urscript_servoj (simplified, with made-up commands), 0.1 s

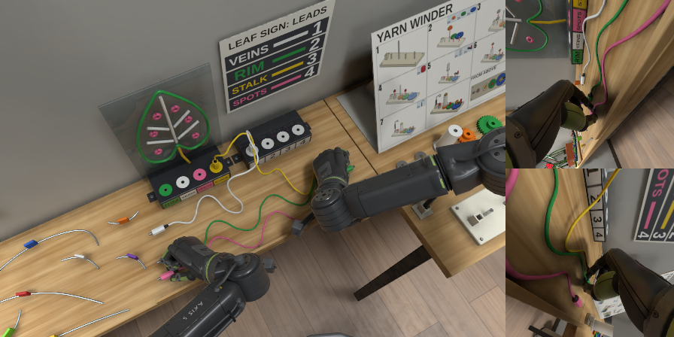R joints 81 24 -116 92 -149 92 -111, 533 -218 16, 1 -70 -71, 100 1 0, 0, tips 15 36 124, 16 59 125, 7 43 71, -10 40 63, -21 39 56. L joints 61 32 -91 102 12 -103 54, 497 226 16, 2 71 -70, -100 3 0, 1, tips 15 -36 124, 16 -59 126, 7 -44 70, -10 -40 62, -21 -40 56. Torso joints 428. Base. Camera 265 149 858, 40 -19 -90, -45 -89 -1
right: servoj([1.4122, 0.4182, -2.0213, 1.6136, -2.6013, 1.6118, -1.9295])
right: rq_move(254)
right: set_thumb([0.015, 0.036, 0.124])
right: set_index([0.016, 0.059, 0.125])
right: set_middle([0.007, 0.043, 0.071])
right: set_ring([-0.010, 0.040, 0.063])
right: set_little([-0.021, 0.039, 0.056])
left: servoj([1.0659, 0.5532, -1.5958, 1.7717, 0.2019, -1.8044, 0.9460])
left: rq_move(254)
left: set_thumb([0.015, -0.036, 0.124])
left: set_index([0.016, -0.059, 0.126])
left: set_middle([0.007, -0.044, 0.070])
left: set_ring([-0.010, -0.040, 0.062])
left: set_little([-0.021, -0.040, 0.056])
set_torso([0.428])
set_base([0.000, 0.000, 0.0000])

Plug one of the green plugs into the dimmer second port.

right: servoj([1.4500, 0.4577, -1.9734, 1.6566, -2.5648, 1.5898, -1.9239])
right: rq_move(255)
right: set_thumb([0.016, 0.045, 0.121])
right: set_index([0.017, 0.050, 0.122])
right: set_middle([0.007, 0.043, 0.069])
right: set_ring([-0.010, 0.040, 0.061])
right: set_little([-0.021, 0.040, 0.055])
left: servoj([1.0866, 0.5734, -1.5266, 1.8057, 0.2569, -1.7926, 0.9422])
left: rq_move(255)
left: set_thumb([0.016, -0.045, 0.121])
left: set_index([0.017, -0.048, 0.122])
left: set_middle([0.007, -0.044, 0.067])
left: set_ring([-0.010, -0.040, 0.059])
left: set_little([-0.021, -0.040, 0.054])
